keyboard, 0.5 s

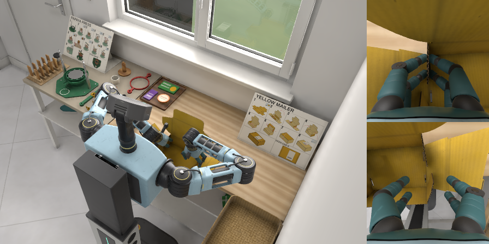R 97 1378 1043, 11 98 16, 83 0 -56, 70, tips 18 -43 131, 19 43 131, -19 44 131, -19 -43 131. L -54 1444 1215, 33 81 48, 83 0 -56, 0, tips 18 6 130, 19 -6 130, -19 -6 130, -19 6 130. Base. Camera 1492, 2 72 69, 100 -3 0

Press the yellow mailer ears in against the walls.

R> d11 f21 w9 q3 x24 thumb -1 12 0 index 0 -11 0 middle 0 -11 0 ring 0 13 0 L> index 0 0 -1 middle 0 0 -1 ring 0 0 -1
